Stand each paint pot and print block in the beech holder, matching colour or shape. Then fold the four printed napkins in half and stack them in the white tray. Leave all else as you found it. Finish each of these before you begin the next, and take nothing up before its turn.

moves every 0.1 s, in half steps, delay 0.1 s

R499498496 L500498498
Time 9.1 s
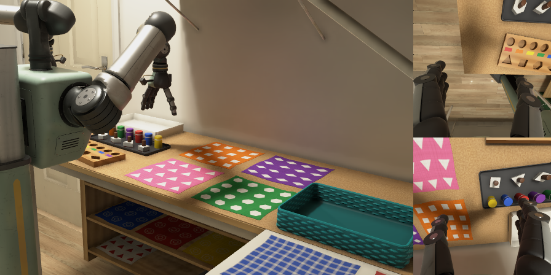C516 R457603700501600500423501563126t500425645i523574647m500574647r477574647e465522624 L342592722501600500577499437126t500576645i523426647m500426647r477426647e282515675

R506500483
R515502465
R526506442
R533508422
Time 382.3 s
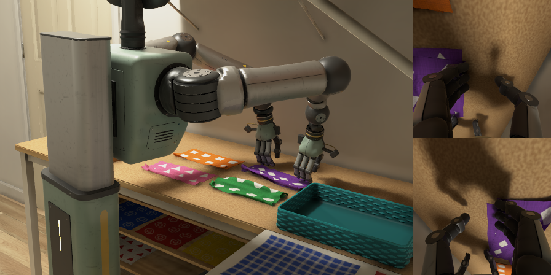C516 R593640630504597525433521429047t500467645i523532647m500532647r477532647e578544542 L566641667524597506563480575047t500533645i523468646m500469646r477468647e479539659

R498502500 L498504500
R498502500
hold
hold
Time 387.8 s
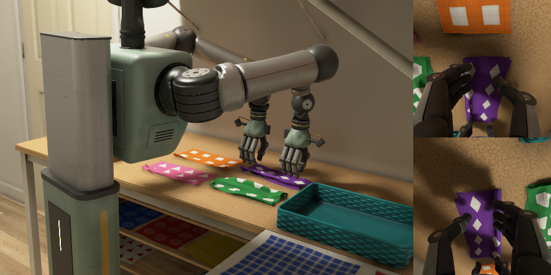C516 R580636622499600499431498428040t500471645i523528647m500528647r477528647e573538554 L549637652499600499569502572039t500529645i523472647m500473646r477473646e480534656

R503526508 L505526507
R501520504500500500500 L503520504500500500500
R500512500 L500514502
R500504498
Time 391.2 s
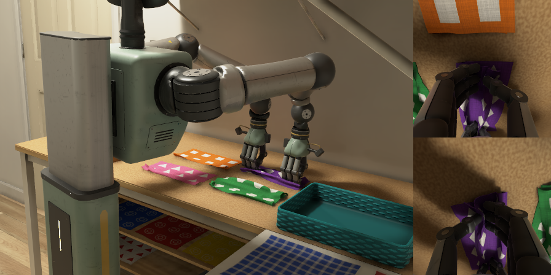C516 R579644623497600498430497429003t500491641i523511645m500512645r477511645e572543556 L549645653497600498570503571004t500509641i523488645m500488645r477488645e482540656

Rt500497502m500500501 Lt500501501
Rt500496503i500500501m500501501r500501501 Lt500503502i500500501m500500501r500500501
Rt500496502i500501501r500502501 Lt500504502r500499501
Ri500500501
hold
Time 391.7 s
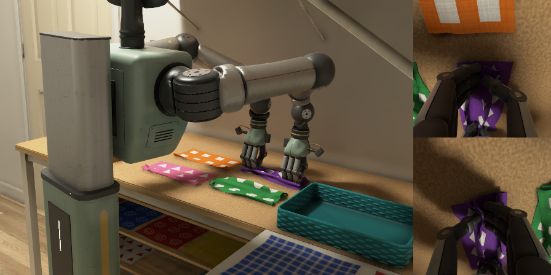C516 R579643623498600498430497429006t500488643i523511646m500511646r477512645e572543556 L549644653497600498570503571005t500511643i523489646m500488645r477489645e482540656

Rt500497502m500501501 Lt500503502i500499501m500499501r500499501
hold
Rt500501500i500499500m500499500r500498500 Lt500505502i500496501m500496501r500496501
Rt500506498i500496499m500496499r500496499 L500502502t500513502i500488501m500489501r500489501
Rt500509496i500494498m500495498r500494498 Lt500520502i500482501m500482501r500482501
Rm500495498 L500502502t500520501i500482500m500483500r500483500
Rt500506498r500496500 L501502504t500520501i500484500m500485500r500485500
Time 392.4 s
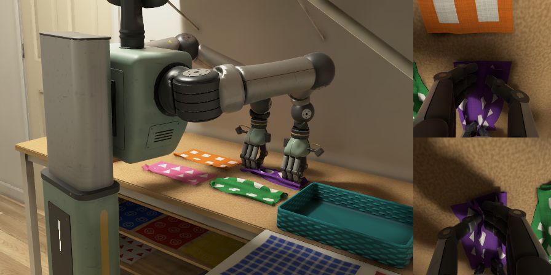C516 R579643623498600498430497429001t500491642i523509645m500509646r477509645e572543556 L549644653498600498570503571021t500518644i523480647m500479647r477479647e482540656

Rm500495499r500498500 L503502504t500517500i500488499m500492499r500489499
Ri500498500 L503502504t500515500i500492500m500498500r500494500
Rt500506498i500498500r500498500 Lt500512500i500498500r500499500
Ri500498500m500494498 L500502502i500499500r500499500
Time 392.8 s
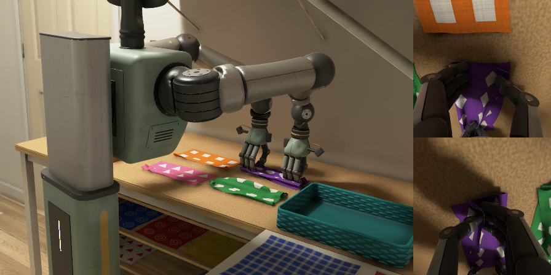C516 R579644623497600498430497428000t500492642i523505644m500510646r477506644e572543556 L550644654498600498570503571050t500534644i523464646m500467646r477465646e483540655

L501502504t500496500i500503500m500501500r500502500
Rt500507497i500498500m500493498r500498499 L503502504t500489499i500505499m500503499r500505499
L503500504t500485498i500507499m500505499r500507499
L500500502m500506499
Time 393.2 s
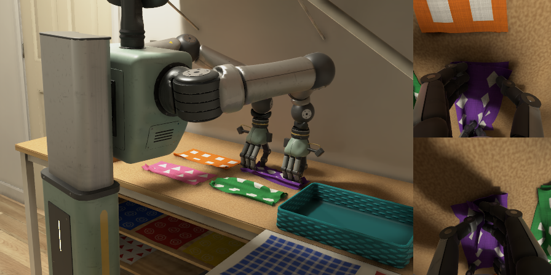C516 R579643623497600498430497428000t500493642i523504644m500510646r477505645e572543556 L551644654498600498570503571047t500534644i523466646m500469646r477466646e483540654

L498500502t500492499i500505500r500504500
L500500502t500498500m500503500
L503498504t500501502i500502501
Lm500501501
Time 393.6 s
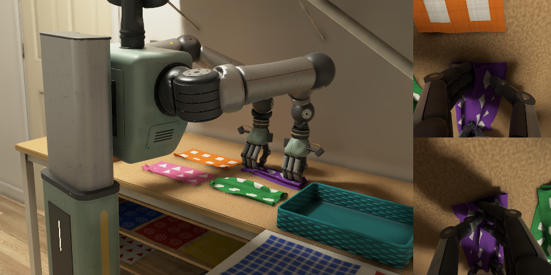C516 R579643623497600498430497428000t500493642i523503644m500510646r477504644e572543556 L551645655497600498570503571031t500523642i523472646m500474646r477472646e484541654

Lt500502502
Li500501500r500501501
Lm500501500
Li500501500
Lr500501500
Li500501500
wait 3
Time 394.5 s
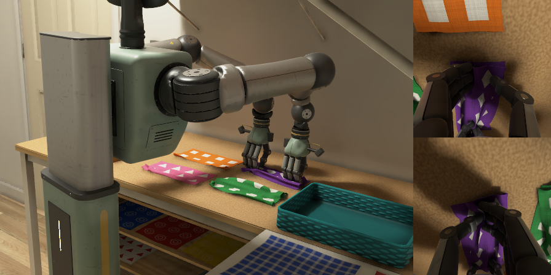C516 R579643623497600498430497429000t500493642i523503644m500510646r477504644e572543556 L552644655498600498570503571030t500524644i523473646m500475646r477474647e484541654

L498496500
L498494500
L498494498
L498494498
Lm500501500
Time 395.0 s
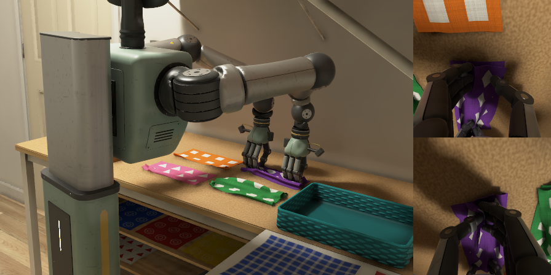C516 R579643623497600498430497429000t500493642i523503644m500510646r477504644e572543556 L552644656498600498570503571031t500524645i523473646m500475646r477474647e484541654

Lt500504500m500498500r500499500
Lt500508500i500496500m500494500r500496500
Lt500509500i500494500m500492500r500494500
hold
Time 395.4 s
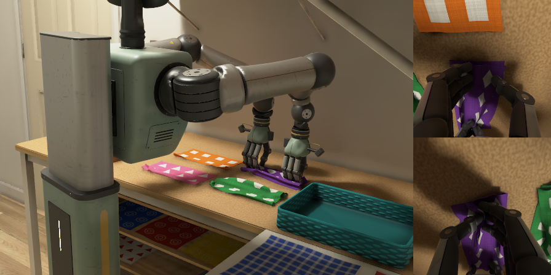C516 R579643623497600498430497429000t500493642i523503644m500510646r477504644e572543556 L552643656498600498570503571036t500527645i523473646m500474646r477473647e484540654

hold
L496500499
L496502499
L498504500
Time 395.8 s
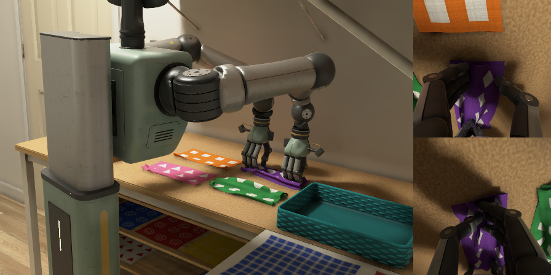C516 R579643623497600498430497429000t500493642i523503644m500510646r477504644e572543556 L552643655498600498570503571048t500534645i523468646m500468646r477468647e484540654

L498504500
hold
L498502498
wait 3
Lt500497500i500503500m500503500r500504500
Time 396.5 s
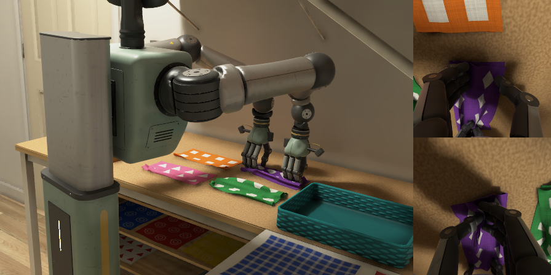C516 R579643623497600498430497429000t500493642i523503644m500510646r477504644e572543556 L552644656498600498570503571048t500533644i523468646m500468646r477468647e484541654

Lt500494500i500507500m500507500r500507500
Lt500490500i500510500m500510500r500510500
L495502497t500489500i500511500m500511500r500511500
Lt500489500i500511500m500511500r500510500
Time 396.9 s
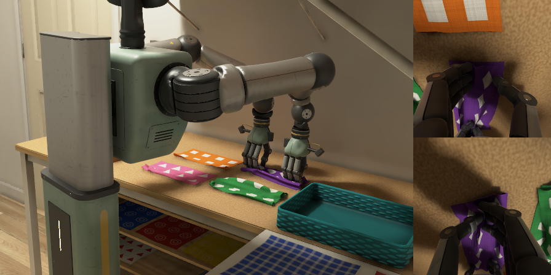C516 R579643623497600498430497429000t500493642i523503644m500510646r477504644e572543556 L552644656498600498570503571035t500528645i523475646m500475646r477475647e484541654

Lt500493500i500504500m500505500r500505500
L496502499i500504500m500504500r500504500
Lt500496500
Lt500496499m500502499r500503499
Lt500491497i500505498m500505498r500505498
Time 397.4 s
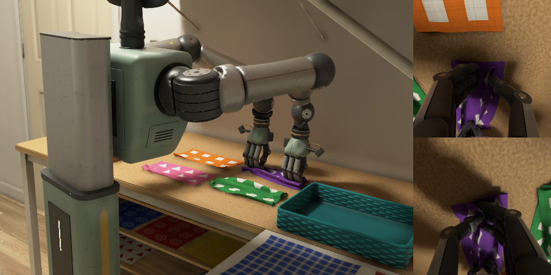C516 R579643623497600498430497429000t500493642i523503644m500510646r477504644e572543556 L552644656498600498570503571020t500521645i523483646m500483647r477483647e484541654

Lt500488496i500507498m500507498r500507498
hold
Lt500493498r500505499
Lt500498500i500502500m500502500
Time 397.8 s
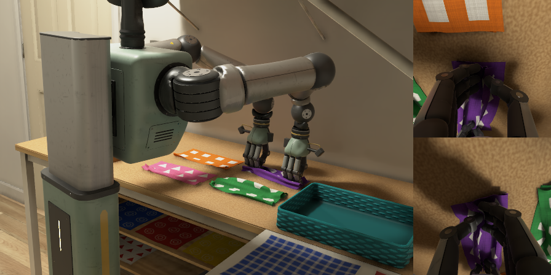C516 R579643623497600498430497429000t500493642i523503644m500510646r477504644e572543556 L552644655498600498570503571004t500511642i523489645m500489645r477489645e484541654

Lt500501502i500500501m500500501r500501501
Lt500503502r500499501
Lt500503502
L496500499t500503502m500500501
Lt500503501i500499501
Lt500503501r500500501
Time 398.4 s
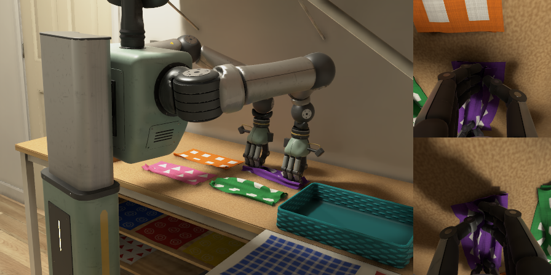C516 R579643623497600498430497429000t500493642i523503644m500510646r477504644e572543556 L552644655498600498570503571004t500511643i523490645m500490646r477490645e484541654

L498500498
Lr500500501
hold
hold
Lt500502501
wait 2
Lt500499500i500501500m500501500r500501500
Lt500495498i500503499m500503499r500503499
Lt500491496i500505498m500506498r500505498
Lt500491496i500505498r500505498
Lr500504498
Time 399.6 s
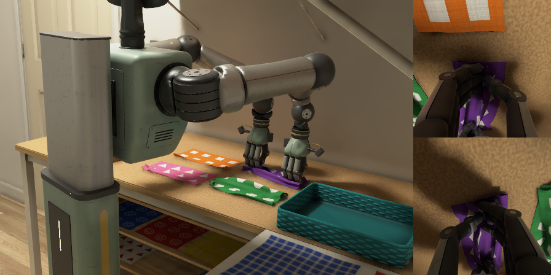C516 R579643623497600498430497429000t500493642i523503644m500510646r477504644e572543556 L551644655498600498570503571001t500510643i523492645m500491646r477492646e484541654

Lm500505498
Lt500493497
Li500501500
hold
Lt500493497
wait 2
Lm500506498
Li500501500
hold
Lr500502500
hold
R498498498 L496496499
R498494498 L496492499t500492497
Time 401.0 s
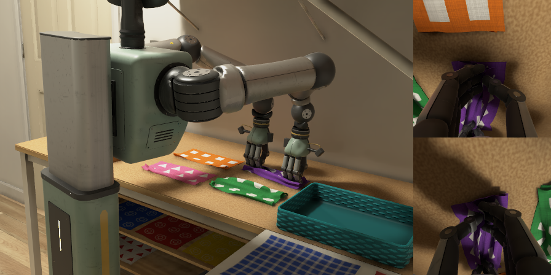C516 R579643623497600498430497429000t500493642i523503644m500510646r477504644e572543556 L552644655498600498570503571000t500509643i523496644m500491646r477496644e484541654

R500490500 L496488499
R500484502t500507497r500499500 L496484499i500501500m500507498
R498480502m500492497 L496482499
R498478502 L495480497i500501500r500501500
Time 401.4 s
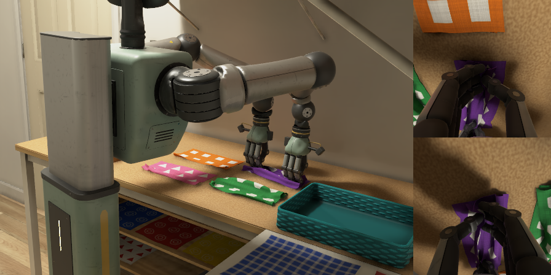C516 R580642623497600498430497429000t500493642i523503644m500511647r477503644e572542556 L551642655498600498570503571000t500508643i523496644m500490646r477497644e483539654

R500482502 L495482497t500492497
R500484502t500507497i500499499e493490509 L496484499i500501500
R500486500e493490509 L496486499m500509498r500501500
R500488500i500499500m500491497 L498490498m500509497r500502499
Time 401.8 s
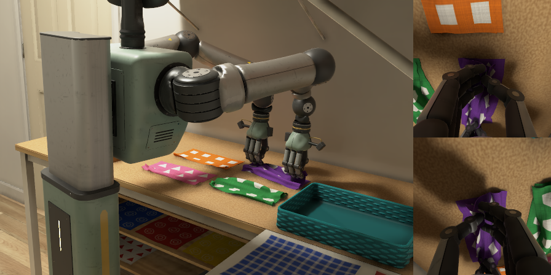C516 R580638623497600498430497429000t500493642i523502644m500511647r477503644e572539556 L551639655498600498570503571000t500508643i523497644m500490647r477497644e483537655

R498494500 L498494498t500492496i500501499
L498496498i500501500m500510497
Rr500499500
R498498498 Lr500501500
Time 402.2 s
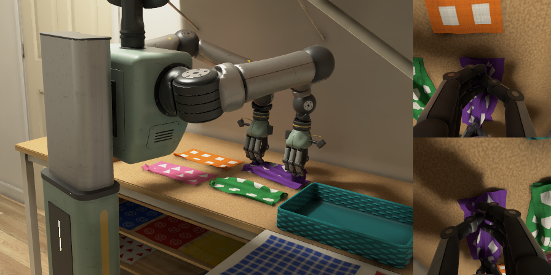C516 R580637624498600498430497429000t500493643i523502644m500511647r477503644e571538556 L551637654497600498570503571000t500508643i523498644m500490647r477499644e482536655

Li500501500
Lt500491496
Lr500501500
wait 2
R495492497 L493494495i500501500r500501500
R491486493502498498500 L488490490500498498500
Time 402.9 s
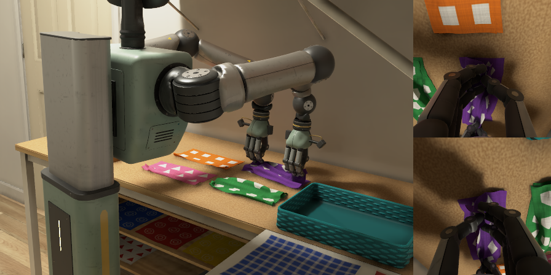C516 R580637624498600498430497428000t500493643i523502644m500511647r477502644e571538556 L551637654498600498570503571000t500507643i523499644m500490648r477499644e482536655

R486480490 L482486486502498498500
R484476488502498498500 L480486485502498498500t500491496m500511496
R484474488502498498500 L479484483502498498500
R486476486502498498500 L479484483502498498500r500501500e489482506
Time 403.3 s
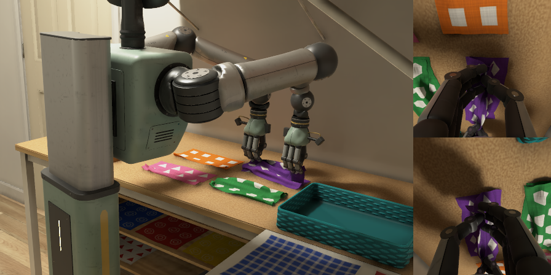C516 R578633622499600499431499428000t500493643i523502644m500511647r477502644e572536553 L548635652499600499569502572000t500507643i523499644m500490648r477499644e479534657

R484480484502498498500 L477486481502498498500e489482506
R481484482502498498500 L477490479502496498500e489492510
R481490482502496500500 L477496479502496498500t500490496r500501499
R482494484502496500500 L477500479502498500500
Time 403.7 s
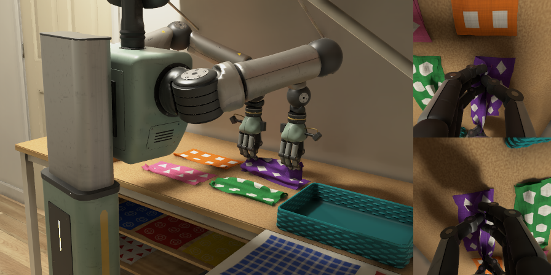C516 R575629618501600500432501427000t500493643i523502644m500511647r477502644e574533548 L544632648501600500568499574000t500507644i523500644m500490648r477500645e476530660

R482498484502498498500 L477500481502498500500i500501500
R481498482502498498500 L477500479504498497500m500512496r500501500
R481500481502496498500 L477504479502496498500t500490495
R481502482502496498500 L479506479502496498500
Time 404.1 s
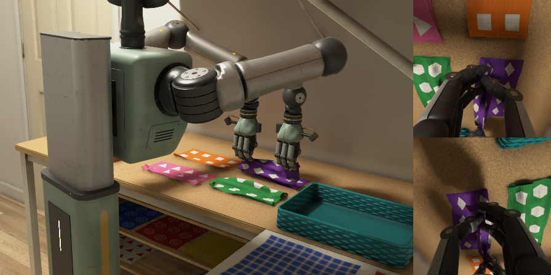C516 R572629615502600502434503425000t500493643i523502644m500511647r477502644e575532544 L539633643502600502566497575000t500507644i523500644m500489648r477500644e473529662

R481506482502498500500 L479512481r500502500
R486510486502498500500 L481514482502498498500
R495508497504498497500 L493510493504498497500m500513495
R505504507503498495500 L505504505504498497500
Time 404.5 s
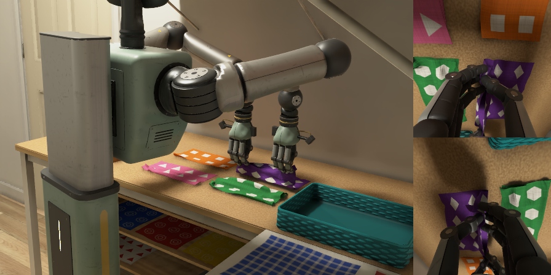C516 R568630611503600504436504424000t500493643i523502644m500511647r477502644e577533540 L535635639503600504564495576000t500507644i523500644m500489648r477501644e472531663

R512502514503500495500 L512500516504500497500i500501499r500501499
R515500520504500497500 L515498520504500497500
R517502520504498497500 L515498520503498495500i500501500
R515506520505498495500 L512502516503498495500
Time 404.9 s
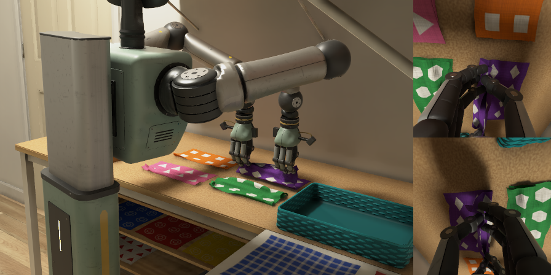C516 R571631615505600506436508423000t500493643i523502644m500511647r477502644e577534541 L538636642505600507564492577000t500507644i523501643m500489648r477502644e473531663

R513508520505498495500 L510504515503498495500
R515510518504496497500 L510504515505496495500
R515512518504496497500 L510506515
R515512518503498495500 L510508515504498497500
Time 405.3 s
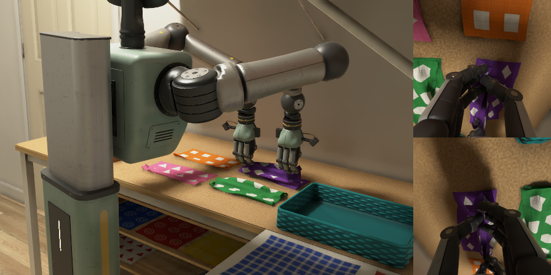C516 R575633619507599510438512422000t500493643i523502644m500511647r477502644e576535543 L541637646508599510562488578000t500507644i523501644m500489648r477502644e474532663

R514514516 L510508515
R512516516 L510508515
R510516517 L510510515
R510516515 L510510511
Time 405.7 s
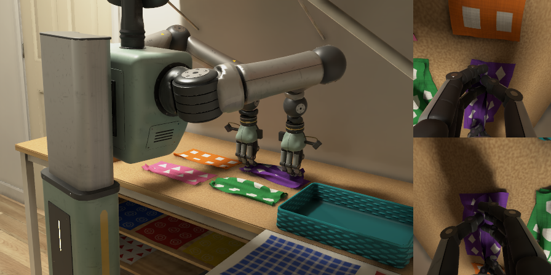C516 R578637623509599511439514422000t500493643i523502644m500511647r477502644e576538547 L544639649509599511561486578000t500507644i523501644m500489648r477502644e475534662

R503516504498500502500 L502510502498500502500
R495516495496500503500 L495512495496500503500
R493512493496500503500i500499500 L493510493496500503500
R493506493 L491506493
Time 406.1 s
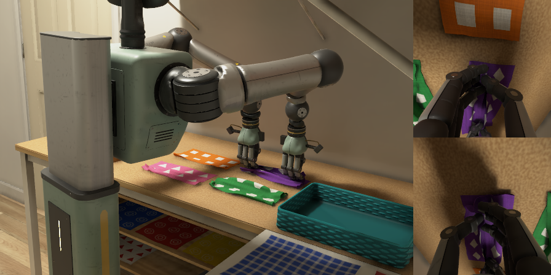C516 R579641625507599510439512422000t500493643i523502644m500511647r477502644e575540549 L545642650507599510561488578000t500507644i523501644m500489648r477502644e476536661

R495502495t500507497e497498507 L493502497498500500500
L496500499
Rm500490497
Rt500507497r500499500
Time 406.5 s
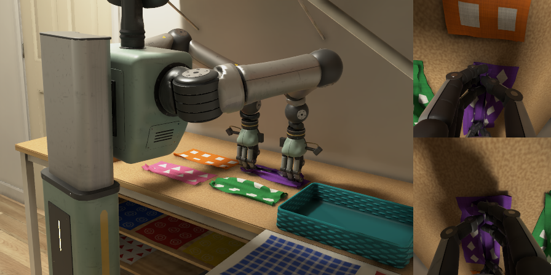C516 R579642624507599509439511422000t500494643i523501644m500511647r477502644e575540549 L544643649507599508561489578000t500507644i523501644m500489648r477502644e476537662

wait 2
Rt500508496
L498498498
R496492499498500500500 L498494498
R493484495 L495490497498500500500
R493476493498502502500 L493484495498500502500
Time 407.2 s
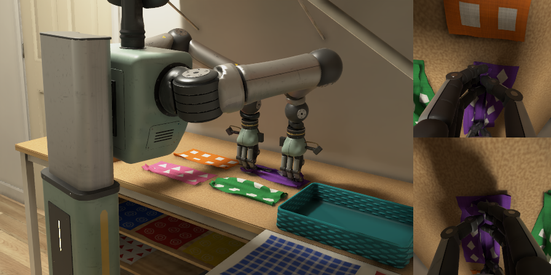C516 R578641624506599508439510421000t500494643i523501644m500511647r477502644e575540550 L544642649506599508561490578000t500507644i523501644m500489648r477502644e476536662

R491472491 L493478495498502502500
R491472491498500502500m500490496 L493476493498502502500
R490472489498502502500 L491478493e497484496
R488472488498502502500 L491480491498500502500
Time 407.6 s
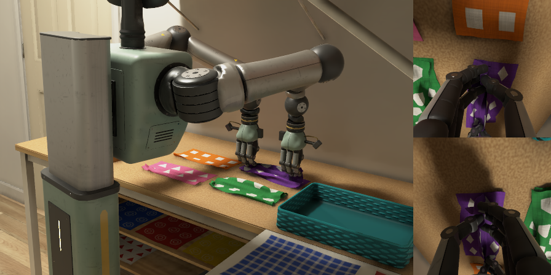C516 R577635622505600507438508422000t500494643i523501644m500511647r477502644e575537548 L543638648505600507562492578000t500507644i523501644m500489648r477502644e475534662

R484476484496502501500 L488482488498502502500
R483482480 L486486484498502500500
R481486481 L484490484498502500500
R481488479498500502500 L483490482
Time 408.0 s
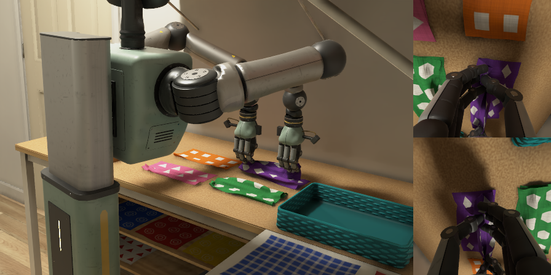C516 R574631618505600505437507423000t500494643i523501644m500511647r477502644e575534545 L540635645504600505563493577000t500507644i523501644m500489648r477502644e474531662

R480490477498502502500 L483492480
R478492477 L483494482498500502500
R478496477 L481498482
R478500477498500502500 L481500482498502502500
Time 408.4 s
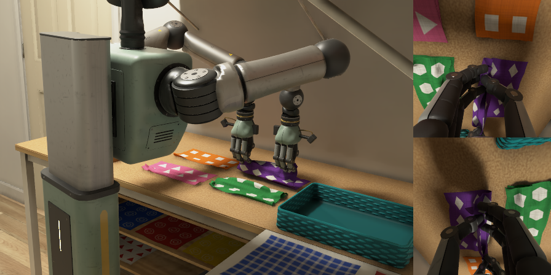C516 R570629613504600504436506423000t500494643i523501644m500511647r477502644e576533542 L537634641503600504564495577000t500507644i523501644m500489648r477502644e473530663

R479502479496500503500 L481502481
R481504479496500503500 L483504482496500503500
R478506477 L483508482
R479506479498500502500e501498494 L483508482
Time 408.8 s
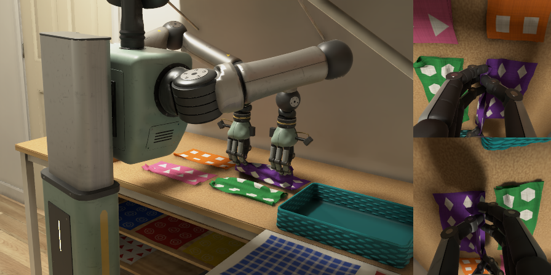C516 R566631608502600503436503423000t500494643i523501644m500511647r477502644e577533539 L534635637502600502564497577000t500507644i523501644m500489648r477502644e472530663

R481506479496500503500 L483506482498500502500
R481504479 L484504484496500503500
R483506482498502502500 L486504486
R488504486 L488504490498500500500
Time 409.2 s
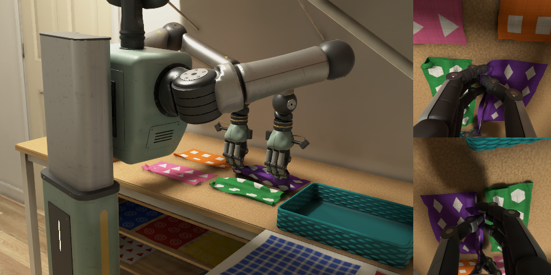C516 R562632604501600501436501423000t500494643i523501644m500511647r477502644e578533537 L531636633500600501564499577000t500507644i523501644m500489648r477502644e472532664

R490502489 L491504491
hold
hold
R498498500
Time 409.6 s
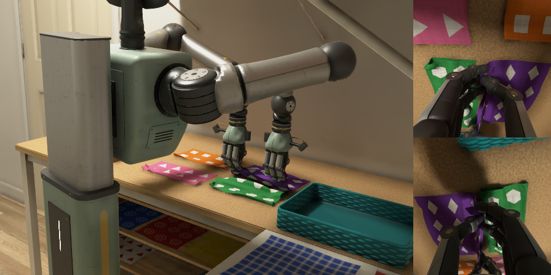C516 R561633602500600501436500423000t500494643i523501644m500511647r477502644e578534535 L530637632500600500564500577000t500507644i523501644m500489648r477502644e472532664

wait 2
R498500502 L500502502
R499502504 L501508506
R501504506 L501514510
R503502508 L504516512
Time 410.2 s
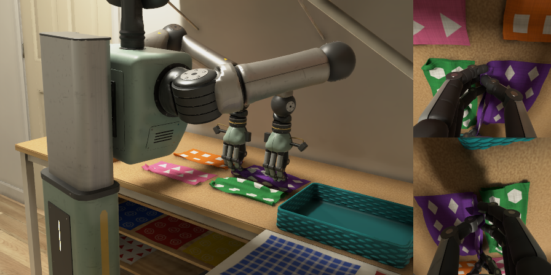C516 R561633603500600501436500423000t500494643i523501644m500511647r477502644e578534536 L530638633500600500564500577000t500507644i523501644m500489648r477502644e472533664

R505498509502498498500 L503510510502500498500
R508492511503500495500 L505500509504500497500
R508488513505500495500 L505490509505500495500
R510486515505500495500 L505486509505500495500e499484496
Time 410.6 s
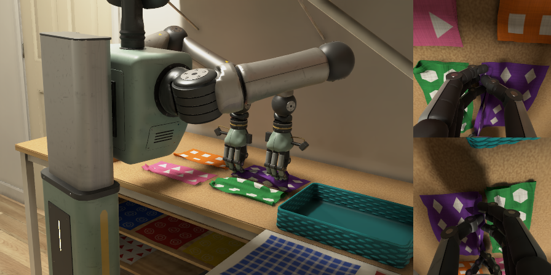C516 R562633605502600502436503423000t500494643i523501644m500511647r477502644e578534537 L532640635501600502564498577000t500507644i523501644m500489648r477502644e472534665

R512486516505498495500 L507488509505498495500
R512488516 L507492509
R512492516504498497500 L506494511504496497500
R512494516504498497500 L508494513504496497500
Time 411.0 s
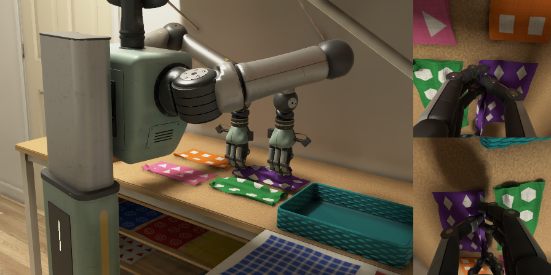C516 R566631609504600505437507423000t500494643i523501644m500511647r477502644e578533538 L533638637504600505563493577000t500507644i523501644m500489648r477502644e472532664

R512494516503496495500 L508496511504498497500
R512494516503496495500 L508496511503498495500
R512498516505498495500 L508498511505496495500
R512502516505498495500 L507500509505496495500
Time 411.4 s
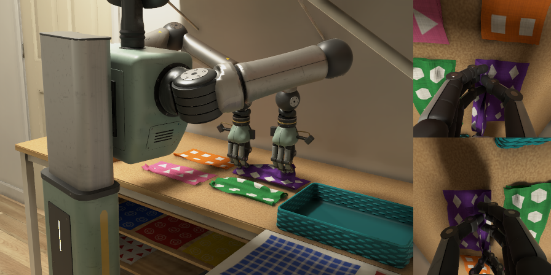C516 R569630613507599508439511421000t500494643i523501644m500511647r477502644e577533539 L536637640507599508561489579000t500507644i523501644m500489648r477502644e472531664

R514504516507498495500 L505504507505498495500
R512506516507498495500 L505504507507498495500
R512508514507498495500 L505506507507498495500
R512508514507496495500 L505506507507498495500
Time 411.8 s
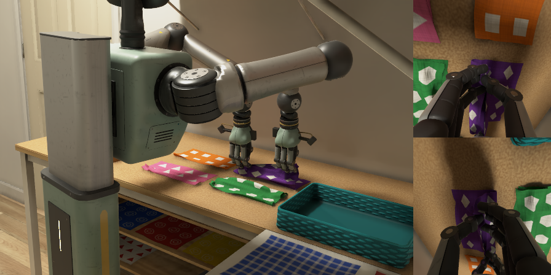C516 R572631617510599513441517421000t500494643i523501644m500511647r477502644e577534539 L538638642510599513559484579000t500507644i523501644m500489648r477502644e473532663

R512510512507496495500 L503506506507498495500
R510512513509498493500 L503506506509498493500
R508514511511498492500 L501506504509498493500
R507516509511498492500 L500504502511498492500
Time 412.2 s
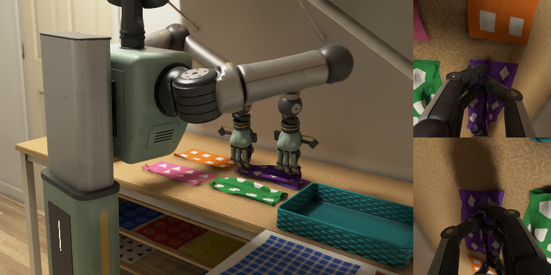C516 R575634620514597520444524421000t500494643i523501644m500511647r477502644e578536539 L539640644514597519557476579000t500507644i523501644m500489648r477502644e474532662

R507518509511498490500 L500506502511498490500
R505518509511498490500 L500506502511498490500
R503516506515500490500 L498504502513498490500
R500516502517500490500e506512485 L498502500515500490500
